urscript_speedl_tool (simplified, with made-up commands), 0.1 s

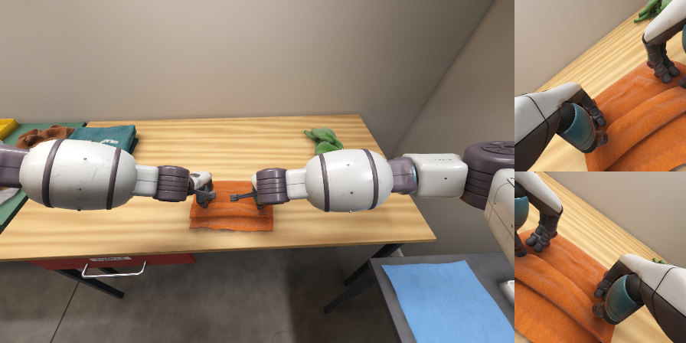R 8 649 423, 0 100 -5, -7 5 100, 11, tips 22 42 153, 30 74 155, 6 74 154. L -185 648 429, -1 100 -5, -8 -6 -100, 11, tips 21 -42 153, 30 -73 155, 6 -74 154. Base. Head 0 49. Camera 1498, 0 75 66, 100 0 0

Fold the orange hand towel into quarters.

right: speedl(in_tool([0.001, -0.009, 0.007, 0.00, 0.00, 0.00]), a=5)
right: rq_move(220)
right: set_thumb([-0.001, -0.041, 0.001])
right: set_index([0.000, 0.038, 0.008])
right: set_middle([0.000, 0.031, 0.000])
left: speedl(in_tool([0.001, 0.010, 0.008, 0.00, 0.00, 0.00]), a=5)
left: rq_move(222)
left: set_thumb([-0.001, 0.036, -0.001])
left: set_index([0.000, -0.039, 0.000])
left: set_middle([0.000, -0.037, 0.001])
set_base([0.000, 0.000, 0.00])
set_head([0.00, 0.00])
